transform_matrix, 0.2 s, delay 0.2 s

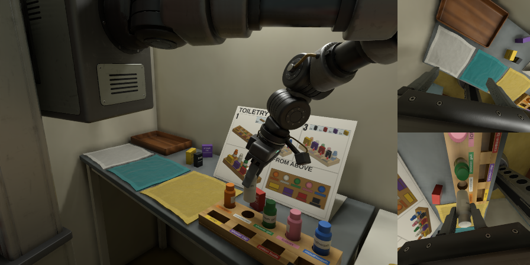R 268 -369 936, 5 37 -93, -99 13 0, 31. L 512 274 1113, 0 0 -100, 0 -100 0, 110. Camera -291 -528 1219, 84 47 -27, 49 -87 -1
right matrix: -0.122 -0.991 0.049 0.268 -0.920 0.131 0.370 -0.369 -0.374 0.000 -0.928 0.936; gripper: 0.031
left matrix: 1.000 0.000 -0.001 0.512 0.000 -1.000 0.000 0.274 -0.001 0.000 -1.000 1.113; gripper: 0.110

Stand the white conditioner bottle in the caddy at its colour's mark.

right matrix: -0.123 -0.991 0.048 0.262 -0.919 0.132 0.372 -0.368 -0.375 0.001 -0.927 0.915; gripper: 0.028
left matrix: 1.000 0.001 0.000 0.513 0.001 -1.000 0.000 0.274 0.000 0.000 -1.000 1.113
